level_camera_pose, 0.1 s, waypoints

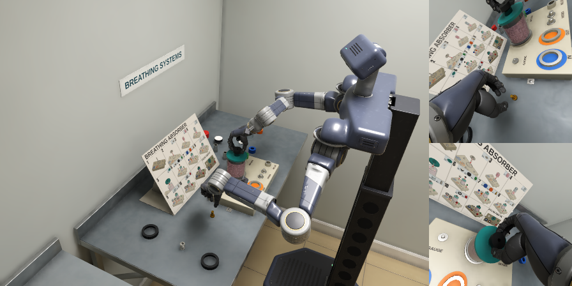R 134 914 1313, -1 100 0, -80 -1 59, 34, tips 17 21 124, 24 71 125, 6 70 125, -10 43 56, -22 42 51. L 30 1000 1053, 0 100 0, 24 0 -97, 20, tips 15 -30 124, 24 -64 125, 6 -64 125, -10 -40 66, -21 -39 59. Base. Camera 1928, 2 56 83, 100 -3 0
R533729578499600500420499559034t500500500i500500500m500500500r500500500l500500500 L508750513500600500524500403020t500500500i500500500m500500500r500500500l500500500 B500500500

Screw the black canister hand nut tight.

R533728578500600500419500558020t501500500i501500500m501500500 L508750513500600500524500403019l500500501
